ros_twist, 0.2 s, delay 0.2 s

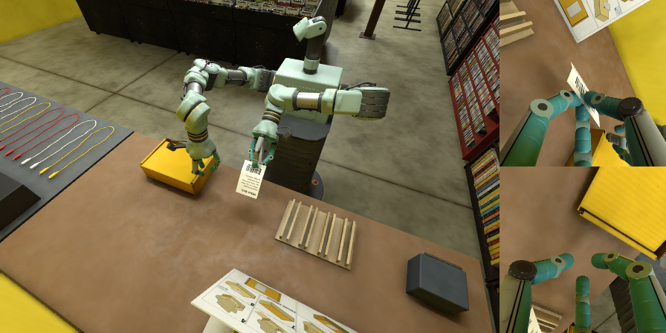R 611 -222 155, 3 0 -100, -100 2 -3, 26, tips 0 -21 146, 18 10 146, -18 10 147. L 561 -50 200, 82 -1 -57, 57 -2 82, 0, tips 0 10 146, 7 -3 147, -6 -3 147. Base. Camera 1024 112 768, -60 -24 -76, -37 93 0

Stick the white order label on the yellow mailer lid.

right_twist: {linear: {x: 0.001, y: 0.005, z: 0.000}, angular: {x: 0.00, y: 0.00, z: 0.00}}
right_gripper: {position: 0.026}
right_thumb: {thumb_x: 0.000, thumb_y: 0.000, thumb_z: 0.000}
right_index: {index_x: 0.000, index_y: 0.000, index_z: 0.000}
right_middle: {middle_x: 0.000, middle_y: 0.000, middle_z: 0.000}
left_twist: {linear: {x: -0.002, y: 0.000, z: -0.001}, angular: {x: 0.00, y: -0.02, z: 0.01}}
left_gripper: {position: 0.000}
left_thumb: {thumb_x: 0.000, thumb_y: 0.000, thumb_z: 0.000}
left_index: {index_x: 0.000, index_y: 0.000, index_z: 0.000}
left_middle: {middle_x: 0.000, middle_y: 0.000, middle_z: 0.000}
cmd_vel: {linear: {x: 0.000, y: 0.000}, angular: {z: 0.00}}
